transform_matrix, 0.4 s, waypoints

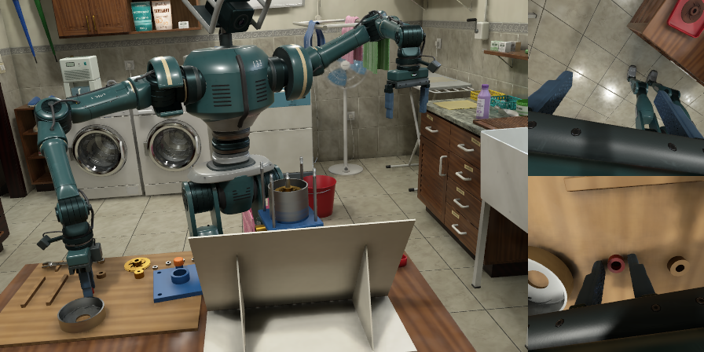R 352 -528 844, 0 0 -100, -98 20 0, 32. L 395 406 1168, 0 0 -100, 0 -100 0, 110. Base. Camera 1474 -508 1463, -87 37 -33, 41 91 -6
right matrix: -0.198 -0.980 0.004 0.352 -0.980 0.198 0.003 -0.528 -0.004 -0.004 -1.000 0.844; gripper: 0.032
left matrix: 1.000 0.000 0.000 0.395 0.000 -1.000 -0.001 0.406 0.000 0.001 -1.000 1.168; gripper: 0.110
base: 0.000 0.000 0.000

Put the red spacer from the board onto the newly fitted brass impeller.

right matrix: -0.198 -0.980 0.004 0.351 -0.980 0.198 0.003 -0.528 -0.003 -0.004 -1.000 0.844; gripper: 0.000
left matrix: 1.000 0.000 0.001 0.395 0.000 -1.000 -0.001 0.405 0.001 0.001 -1.000 1.168
